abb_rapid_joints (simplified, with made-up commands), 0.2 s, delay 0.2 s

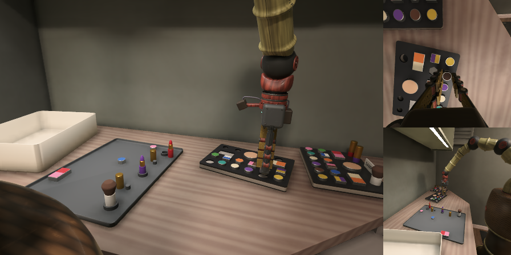R joints 15 48 21 72 0 39 68, 699 -176 58, 0 0 -100, -99 -12 0, 24. Torso joints 365. Base. Camera 80 -189 350, 89 34 -31, 37 -93 2
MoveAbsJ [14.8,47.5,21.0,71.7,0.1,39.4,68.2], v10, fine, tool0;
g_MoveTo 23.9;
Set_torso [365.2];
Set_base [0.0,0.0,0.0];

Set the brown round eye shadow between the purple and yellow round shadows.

MoveAbsJ [14.7,47.5,21.1,71.8,0.1,39.3,68.4], v10, fine, tool0;
g_MoveTo 16.3;
Set_base [0.0,-0.1,0.0];
